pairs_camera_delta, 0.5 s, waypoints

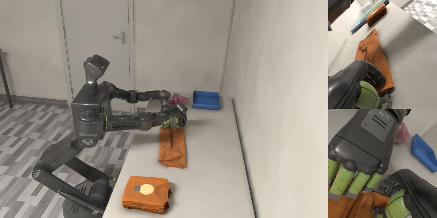R 101 128 1956, -3 90 44, 11 -44 89, 37, tips 15 21 124, 21 72 125, 4 74 125, -13 72 122, -27 74 110. L -4 120 1963, -3 93 36, -8 -36 93, 28, tips 16 -28 123, 21 -69 125, 4 -73 125, -13 -71 122, -28 -72 110. Base. Camera 1827, 4 -88 -47

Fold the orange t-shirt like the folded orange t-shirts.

R: position x=-1 y=+5 z=-2 rotation rx=+0.2 ry=+0.0 rz=+0.0 grip=-34 thumb thumb_x=+2 thumb_y=+24 thumb_z=-6 index index_x=-1 index_y=-14 index_z=-3 middle middle_x=+0 middle_y=-8 middle_z=-2 ring ring_x=+0 ring_y=-6 ring_z=+0 little little_x=+0 little_y=-7 little_z=+0 | L: position x=+0 y=+5 z=-1 rotation rx=-0.3 ry=+0.1 rz=+0.0 grip=-21 thumb thumb_x=+1 thumb_y=-11 thumb_z=-2 index index_x=+0 index_y=+10 index_z=-2 middle middle_x=+0 middle_y=+9 middle_z=-1 ring ring_x=+0 ring_y=+8 ring_z=+0 little little_x=+0 little_y=+8 little_z=+0 | base forward=+0 left=+0 turn_left=+0.0
